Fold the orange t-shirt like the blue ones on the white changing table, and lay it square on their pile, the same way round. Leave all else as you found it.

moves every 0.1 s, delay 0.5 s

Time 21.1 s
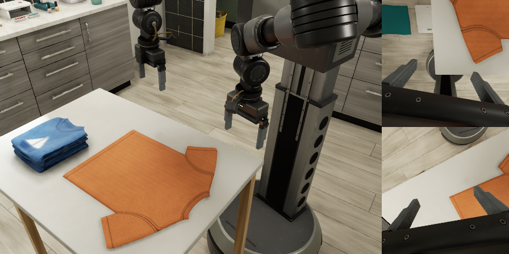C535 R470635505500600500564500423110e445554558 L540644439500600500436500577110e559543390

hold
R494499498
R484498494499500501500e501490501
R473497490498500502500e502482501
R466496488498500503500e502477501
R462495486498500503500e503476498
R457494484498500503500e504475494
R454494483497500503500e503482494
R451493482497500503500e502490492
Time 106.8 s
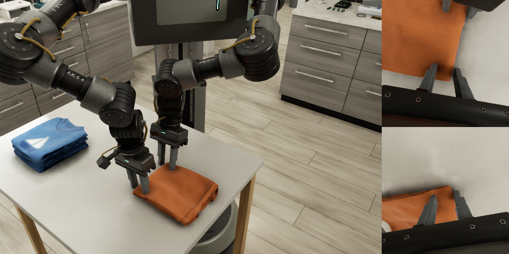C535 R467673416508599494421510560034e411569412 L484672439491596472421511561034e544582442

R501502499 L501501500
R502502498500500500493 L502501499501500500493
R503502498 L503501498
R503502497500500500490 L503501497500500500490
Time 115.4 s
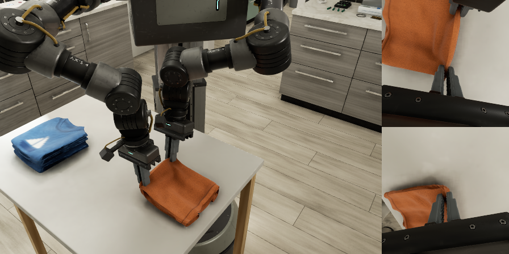C535 R471662413507600495421508561008e415561409 L488661436489596474421508561007e550576439

R506465496501500501500 L507464495502500501500
R507463496502499501500 L506463496
R505463496e502484502 L506464497502500501500e510468499
R505462496502500501500e505469503 L505463496e510463501
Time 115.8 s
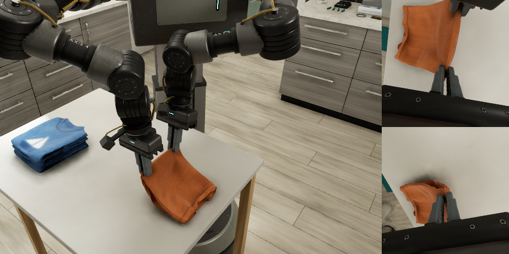C535 R473651411506600498421506561008e416553409 L490650434488596475421506561007e553565436

R503463497 L504463496502500501500e508457503
R503463498501500501500 L503463498e507461504
R502464499501500502500 L503464499e506466505
R502466499 L501466500501500501500e506474505
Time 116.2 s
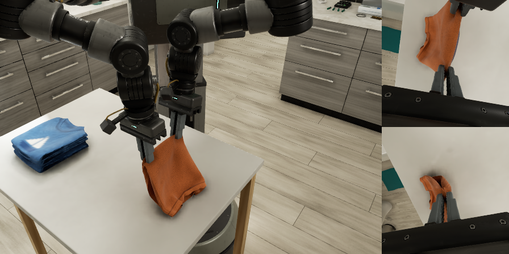C535 R475638410505600499421504561008e418543409 L493637432487597477421504561007e556552434

R501469499501500501500 L500469500
R500472499e500474508 L500471499
R500476500501500500500e501472509 L500475500501500500500
R500484501 L500485501
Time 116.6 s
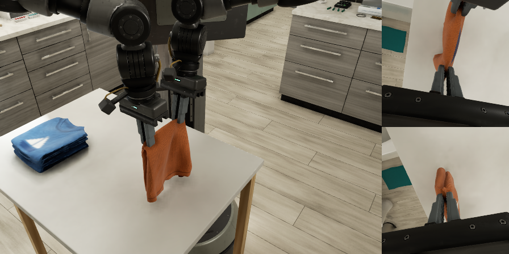C535 R477623409504600501421502561008e418532410 L494623431486597479421502561007e559537435

R500493501 L500493501
hold
hold
hold
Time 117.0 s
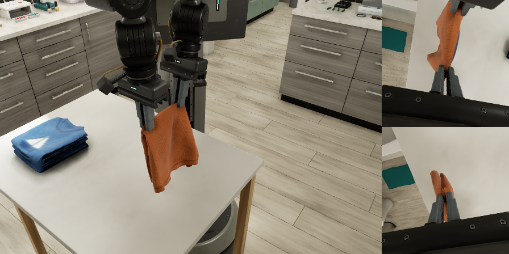C535 R477612408502600502421501561008e418523413 L494611431485597480421501561007e561527437

hold
L500500501
hold
L500500501
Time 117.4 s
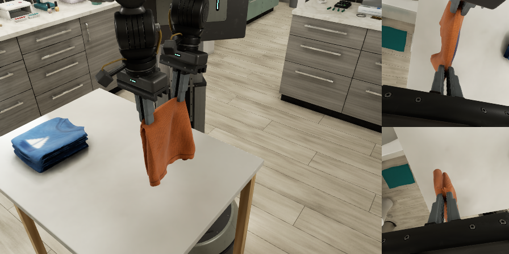C535 R477609409502600502421501561008e419517414 L494608431485597481421500561007e562524438

hold
hold
hold
hold
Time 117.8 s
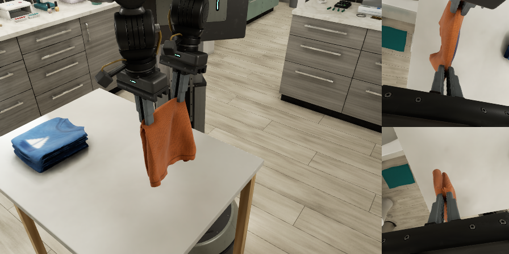C535 R477609408502600502421501561008e419518414 L494608431486597481421500561007e562524438

hold
hold
hold
hold
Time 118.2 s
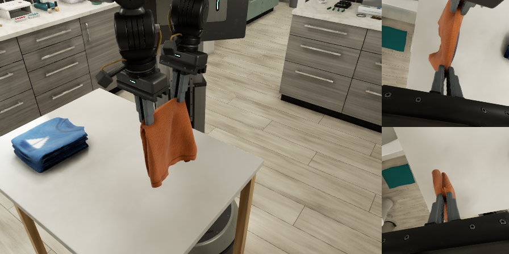C535 R477609408502600502421501561008e419518414 L494608431486597481421500561007e562524438

hold
hold
hold
hold
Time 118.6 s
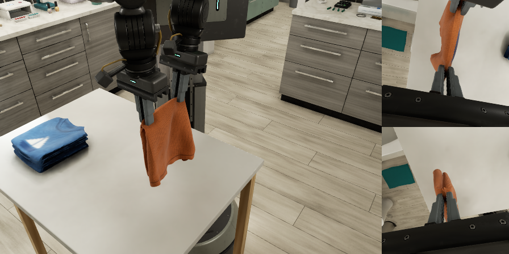C535 R477609408502600502421501561008e419518414 L494608431486597481421500561007e562524438

hold
hold
hold
R498499506501503501500 L500500503501503501500
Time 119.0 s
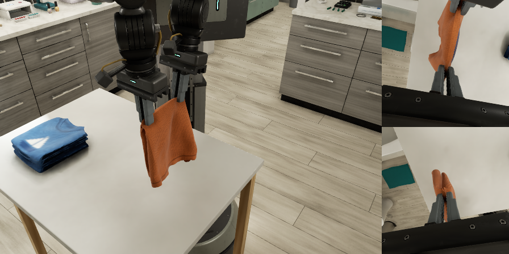C535 R477609408502600502421501561008e419518414 L494608431486597481421500561007e562524438

R495499511501506501500 L501500507501506501500
R493499516502509501500 L501500510501509501500
R492499519502511501500 L501499513502511501500
R491499523502513501500 L500499514502513501500
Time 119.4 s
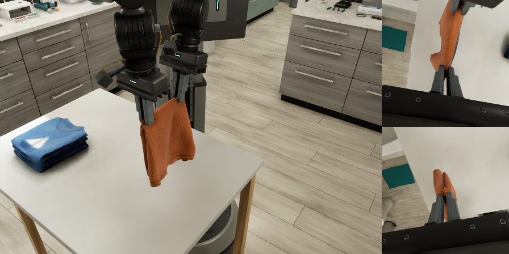C535 R477609408502600502421501561008e419518414 L494608431486597481421500561007e562524438

R490500524502514501500 L500500514502514501500
R490500525502515501500 L499501514502515501500
R490500526503515501500 L499500514503515500500
R491500527503515500500 L499500514503515500500
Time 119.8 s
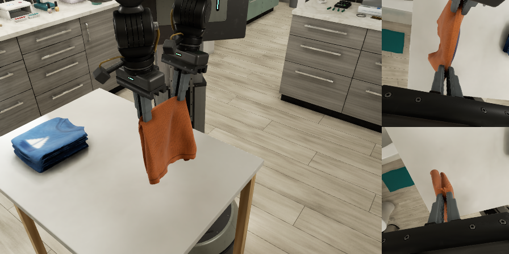C535 R475609413502600504426499567008e417517415 L495608434483597483426499567007e564525437

R491500526503514500500e490499503 L499500514503514500500
R491500525503513500500e492497504 L498500513502514501500
R493500523503512501500 L498500512502513500500
R494500520502511501500 L499500511502511500500
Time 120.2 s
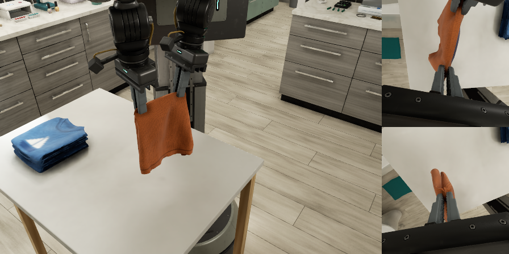C535 R472609422501600506440496580008e414518415 L494608439479597489440496580007e567526437

R495500516502509500500 L499500509502509500500
R497500510
R499500505501502500500
R500500501
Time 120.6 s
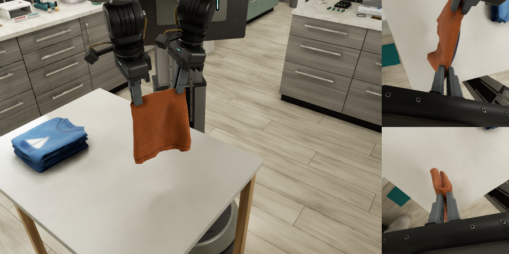C535 R468609431503600509456493589008e410517416 L494608444478597497456493590007e568527437

hold
hold
hold
B500500497
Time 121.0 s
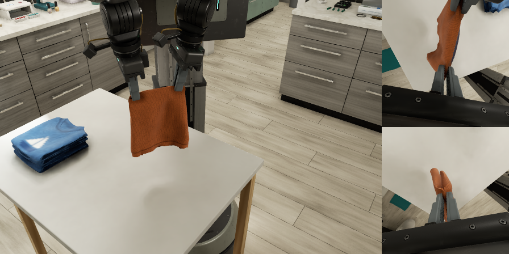C535 R467609437503599510465491593008e408517417 L493608447477597501465491593007e568528437

B500500490
B501500479
L499500501500501500500 B501500468
R498500500 B502500459
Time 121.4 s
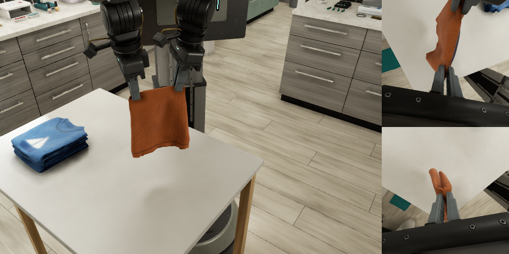C535 R467609437503599511465491593008e409517417 L494608447477597501465491593007e568528437

B502500450
R498500501500501500500 B502500442
L499500500 B502500435
B502500430
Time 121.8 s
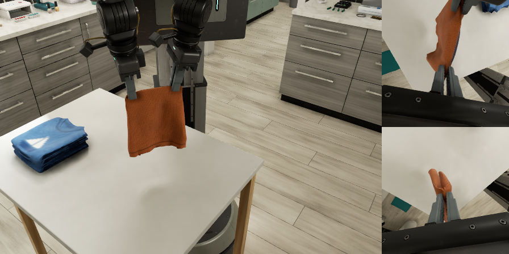C535 R463609438503599511469491595008e406517419 L491608447477597502469491595007e565528435

B503500424
B503500420
B503500417
B503500417
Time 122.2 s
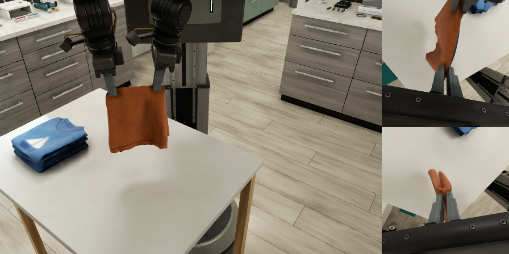C535 R449609443505599510484491598008e391517433 L477609448478597505484491598007e551528425

L500499501 B503500416
B503500417
B503500420
B503500423
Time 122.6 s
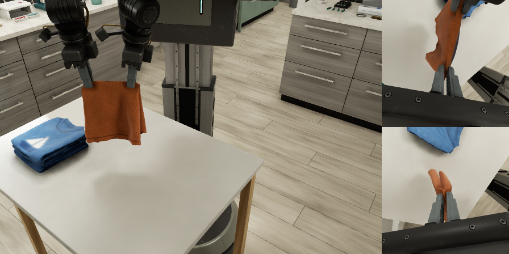C535 R431609455507599509507491599007e372517457 L459609454480597510507491599007e527528415

B502500429
B502500434
B502500441
B502500448
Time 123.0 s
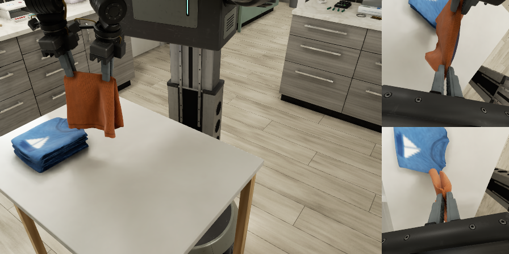C535 R414609472509599507530491595007e357517488 L441608464483597515530491595007e498528411

B501500458
L501500499 B501500467
B501500477
B501500487
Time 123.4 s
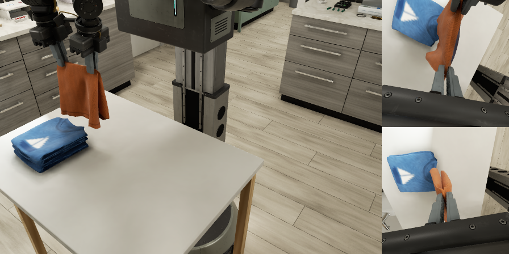C535 R404609490510599504549491587007e352517518 L429608476486597518549491587007e472528412

R501500498
L501500498
hold
hold
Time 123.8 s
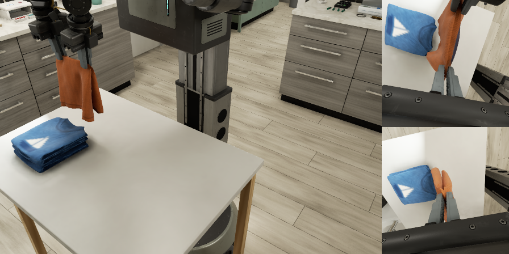C535 R400609501511599503559491580007e351517536 L423608484488597519559491580006e457528416

hold
hold
hold
hold
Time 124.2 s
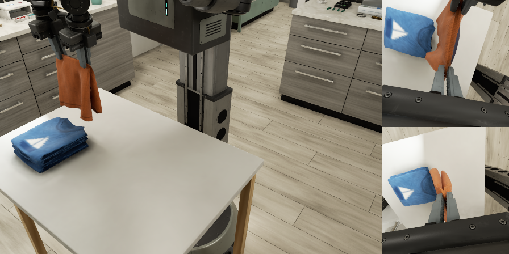C535 R399609501511599503560491580007e351517539 L422608484489597519560491580006e454528417

hold
hold
hold
hold
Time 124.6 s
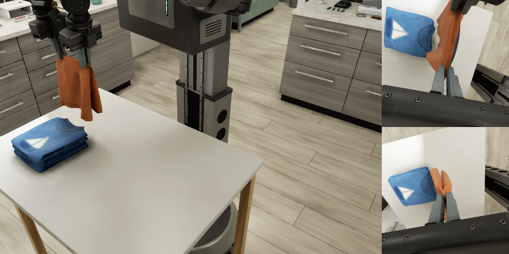C535 R399609501511599503560491580007e351517539 L422609484488597519560491580006e455528416

hold
hold
hold
hold
hold
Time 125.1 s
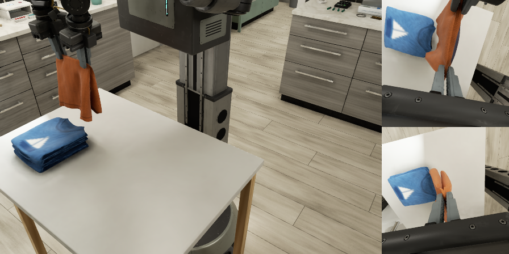C535 R399609501511599503560491580007e351517539 L422609484488597519560491580006e455528416

hold
hold
R501504506503501498500 L500504505503501498500
R501509511505501495500 L500509510506501496500
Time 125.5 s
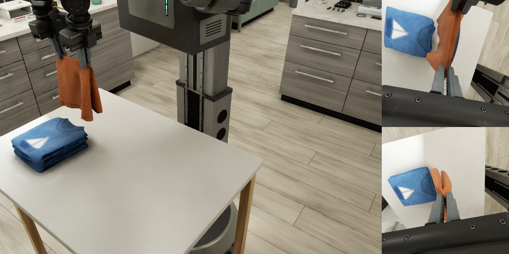C535 R399609501511599503560491580007e351517539 L422609484488597519560491580006e455528416

R502514512507501494500 L501515511507501494500
R502516508506500495500 L502517508507500495500
R502518503504500497500 L501518503504500497500
R500517498 L500517498
R496514493 L496514493
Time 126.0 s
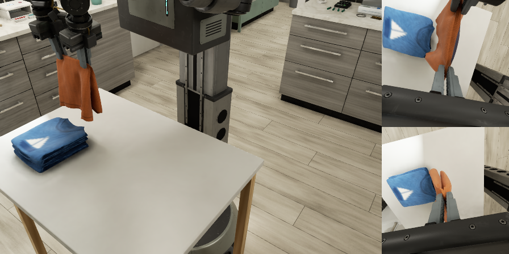C535 R400610502512599505560489579007e351518539 L423609485490597522560489579006e454528416

R491510488499500501500 L491510488499500501500
R487507484498500502500 L487507483498500502500
R484505479497500502500 L484505479498500502500
R482505476497500502500 L483505476498500502500
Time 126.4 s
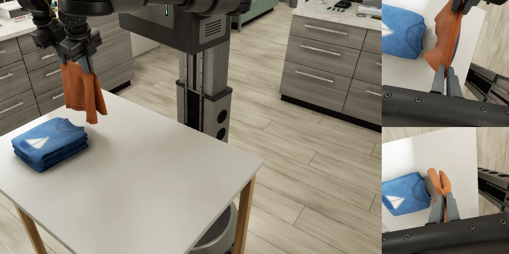C535 R400616505518598512559480578007e349524539 L423616488496596528560480578006e454536415

R482506475e502500492 L482506475498500501500
R481508475e503502489 L482508475
R482509477499500501500 L482509477
R488507484 L488507484
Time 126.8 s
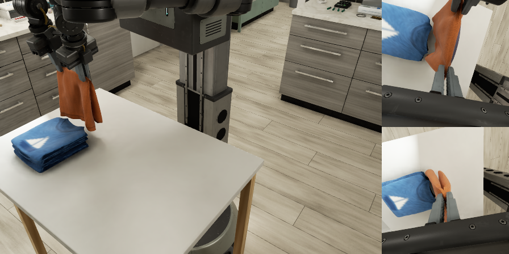C535 R396620500517598511560481578007e349528536 L419620483494596527560482578006e454539414

R495503493
hold
L501499501499500501500
hold
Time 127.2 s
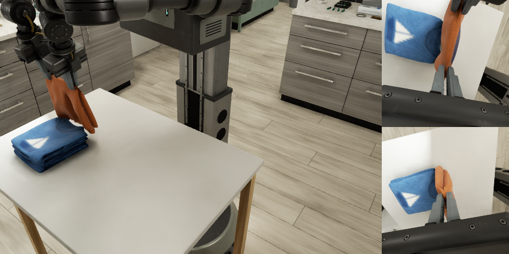C535 R389623491516598509560484578007e349529533 L412622474493597525560484578006e455540411

hold
hold
hold
hold
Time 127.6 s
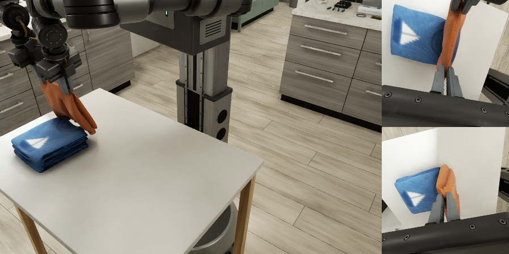C535 R387624488515599508560484579007e350530531 L410624471493597525560484578006e456541411

L500499500
L499499500
hold
hold
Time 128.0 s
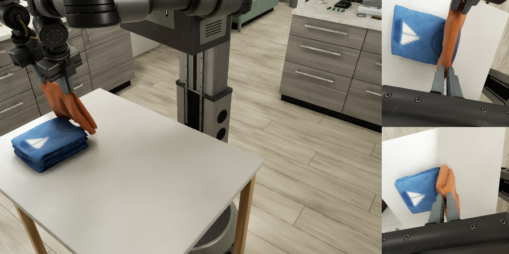C535 R387624488515599508560485579007e350530531 L410624471493597524560485578006e456541411

hold
hold
R493506491501500500500 L494506491501500499500
R486512482502500499500 L487512482502500499500e501506498
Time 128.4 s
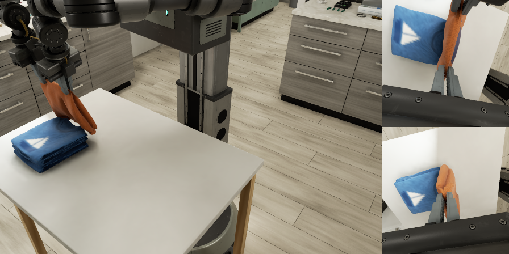C535 R387624488515599508560485579007e350530531 L410623471493597524560485578006e456541411

R482517476502500498500 L482517475503500498500e501508497
R482519475502500498500 L482519475
R483520478502500499500 L483521478502500499500
R485520481502500499500 L485520481502500499500
R486520482502500498500 L486520482503500498500
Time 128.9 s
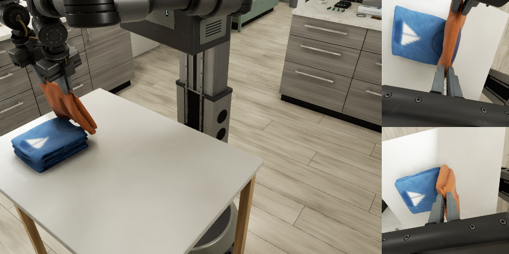C535 R387624487515599508560485579007e350530531 L409624470493597525560484578006e456541411

R487521482503500498500 L486521482503500498500
R486523481504500498500 L486523481503500497500
R486525481504500497500 L486525481504500497500
R486524481505500496500 L487524482505500496500
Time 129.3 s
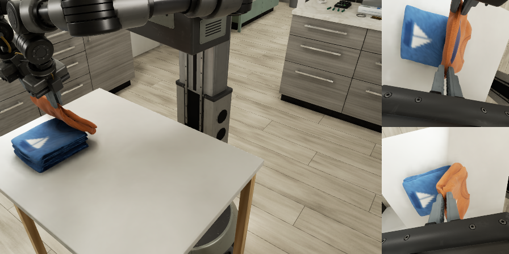C535 R380632478518598511559480578007e352535523 L402631461495596528560480578006e455545411

R487522484505500497500 L488522484505500496500
R492514490503500498500 L492514490
hold
L500501499500500500500
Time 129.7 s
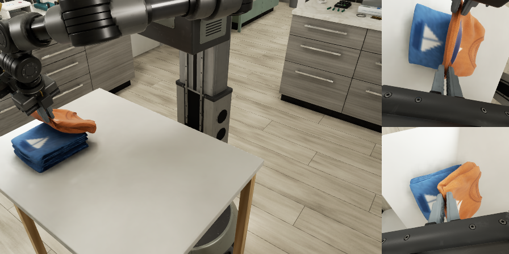C535 R374640471521597516559475577007e355542514 L397639454498595532559475577006e453551413

R501499500
hold
hold
hold
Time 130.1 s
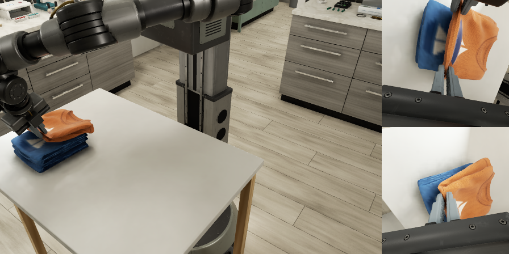C535 R370648465525594521557468575007e362550503 L392648448503593538558467575006e449558421

hold
R496506496502500499500 L496505496501499499500
R492511492504500498500 L493511491503499498500
R491515488504500497500 L491515488504500498500
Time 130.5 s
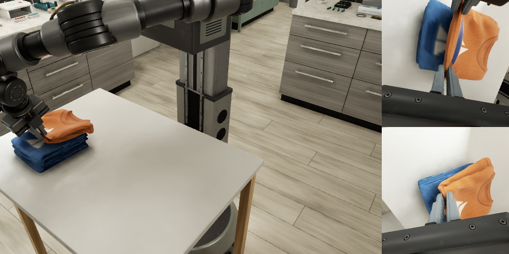C535 R370648465525594521557468575007e362550503 L392648448503593538558467575006e448558421

R491514488503500498500 L491514488503500498500
R493512491502500499500 L492512491502500498500e491515525
R495509494502500499500 L494509494e493514520
R497506496 L497505496e497509510
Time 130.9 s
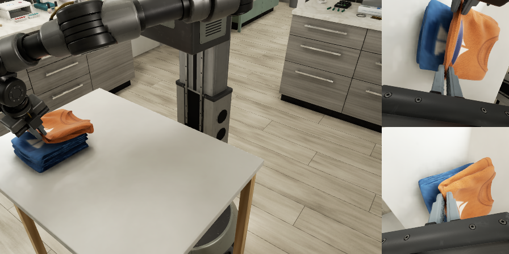C535 R369649465526594522557467575007e363550502 L392648447503592538557467575006e448559422

R498504496 L498504497500500500500e499505504
hold
hold
R500501500
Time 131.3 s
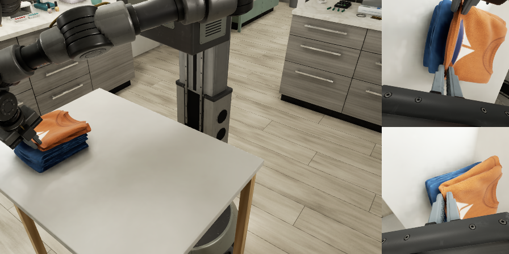C535 R366654460529592526556462574007e372558492 L388654443506590542556462573006e444565433

hold
hold
hold
hold
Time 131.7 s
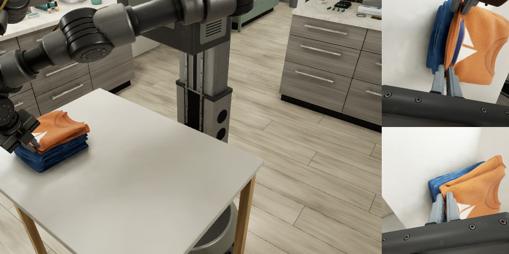C535 R365656459529592527556461573007e376562489 L387655442507590543556461573007e443568435

L500501499
hold
hold
hold
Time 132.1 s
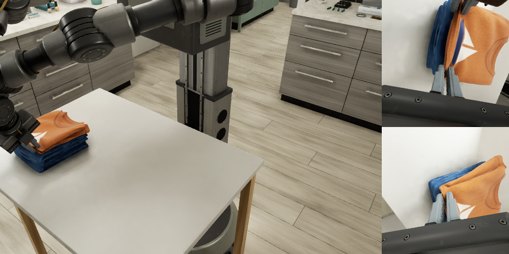C535 R365656459529592527556461573007e376562489 L387655442507590543556461573007e443567435

R500499500500500500507 L500499500500500500507
R499499499500500500517 L499499499500500500517
R498498498499500501500 L498498498
R498498497498500501511 L498498497499500501520
R498497496497500502500 L498497496497500502500
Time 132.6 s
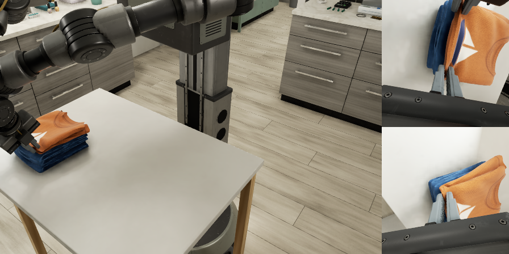C535 R365656459529592527556461573007e376562489 L387656442507590543556461573007e443568435

R496496496496500503505 L497496495496500503506
R495495494495500504500 L495495494495500504500
R494494493494500505504 L495494493494500505504
R494493492493500505500 L494492492493500506500
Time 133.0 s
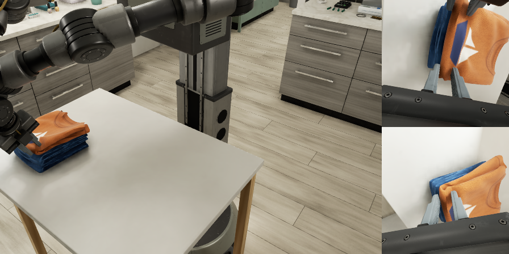C535 R364656458529592526556461573031e376562489 L387655441507590543556461573030e443568436

R494489492492500506507 L495489492492500506506
R496483494491500507500 L496484494491500506500
R498477497490500507509 L498477497490500507510
R503469503489500508500 L502469504490500508500
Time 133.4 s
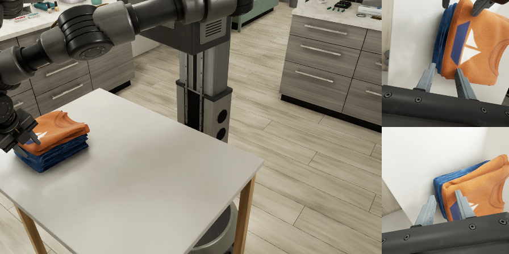C535 R363654457525594521557468575044e373559492 L385654439503593538558468575044e443565433

R508464510489500508510e473466541 L508463511490500508510
R514460518491500507500 L514460518491500507500
R519460523493500505510 L518460523493500506510
R521465526496500502500 L520465526
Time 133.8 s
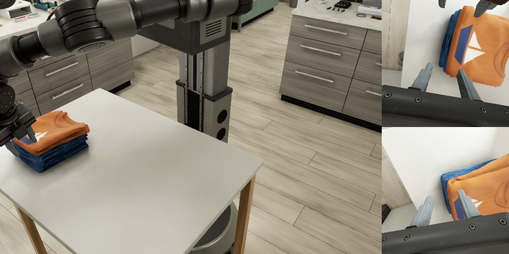C535 R361650454517598511560481578058e366553498 L383649436495596527559481578056e446559427

R519473525 L519473525499501501500
R512484518 L513484517
hold
hold
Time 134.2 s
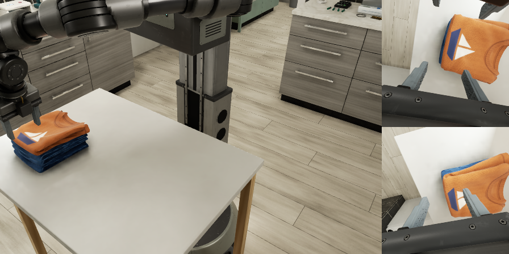C535 R364636458507600498561498579077e356541513 L386636441485598515560497580076e452547415

hold
hold
hold
hold
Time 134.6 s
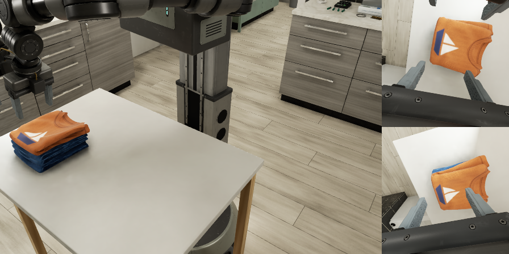C535 R370626466505600495561501579080e352533524 L393626449483598512561501579080e455539412

R501499502 L500499502
R501500501 L500499502
hold
hold
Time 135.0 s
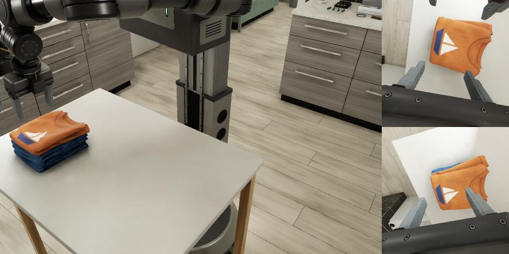C535 R370626466506600495561500579080e352533524 L393626448483598513561500579080e455539412

hold
R503499509500500500506 L508499505499500499506
R506498518500500500515 L517499510499500499515
R508497528 L525498515499500499500e505493495
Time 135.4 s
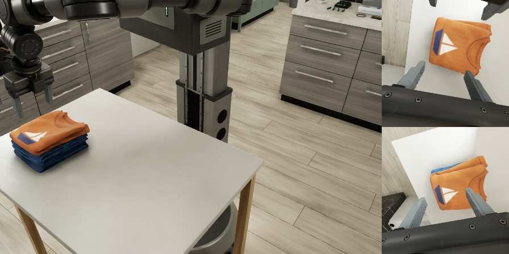C535 R370626467506600496561500579080e352533524 L393626449483598513561500579080e455538412

R509496533500500500524 L529497518499500498521e505493495
R510496537 L532497519499500498500e503493498
R511497538500500500506 L534498520498500498505e503496497
R511497537 L534498520498500498500
R510497535 L532497519499500497500
